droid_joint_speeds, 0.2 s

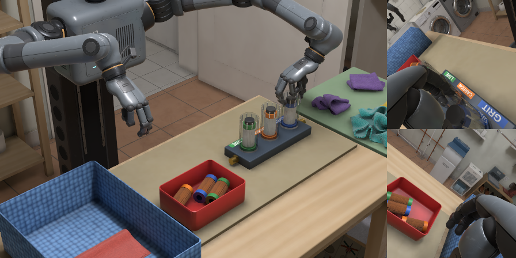R joints 73 88 -53 113 -100 73 -134, 537 -206 1078, 1 0 -100, 100 0 1, 48, tips 17 14 124, 26 79 125, 6 79 125, -13 40 66. L joints 85 71 -84 65 140 -90 -95, 591 348 980, 1 0 -100, 25 97 0, 50, tips 17 -12 124, 26 -79 125, 6 -79 124, -14 -42 57. Torso joints 611. Base. Camera 1737 -1020 1990, -64 54 -54, 65 76 -1

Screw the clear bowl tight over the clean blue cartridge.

[0.00, -0.01, 0.00, 0.01, -0.01, 0.00, 0.01, 0.50, 0.000, 0.000, 0.000, 0.000, 0.000, 0.000, 0.000, 0.000, 0.000, 0.000, 0.000, 0.000, 0.07, -0.84, 0.04, -0.97, -0.45, -1.26, -1.70, 0.64, 0.000, 0.000, 0.000, 0.000, 0.000, 0.000, 0.000, 0.000, 0.000, 0.000, 0.000, 0.000, 0.005, 0.000, 0.000, 0.00]
